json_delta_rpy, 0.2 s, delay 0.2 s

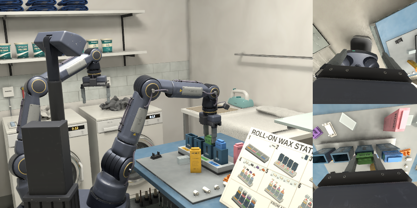R 261 -601 134, 1 0 -100, -86 -51 -1, 47. L 373 -55 311, 0 0 -100, 0 -100 0, 110. Base. Camera -1294 -471 622, 98 7 -20, 6 -100 -4

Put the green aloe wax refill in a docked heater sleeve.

{"right": {"grip": 0.57}}
